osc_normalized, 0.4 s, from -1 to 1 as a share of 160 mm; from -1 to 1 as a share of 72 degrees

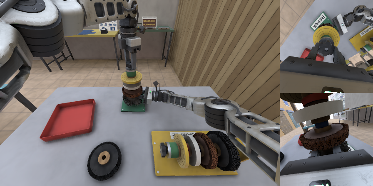R 577 43 104, 18 98 0, 98 -18 0, 30. L 578 46 301, 0 0 -100, -82 -58 0, 46. Base. Head 0 42. Camera 124 0 512, 75 0 -67, 0 -100 0

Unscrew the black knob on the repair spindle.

[0.000, 0.000, 0.000, 0.000, 0.000, 0.000, 1.00, 0.000, 0.006, 0.025, 0.000, 0.000, -0.032, -0.10, 0.000, 0.000, 0.000, 0.000, 0.000]
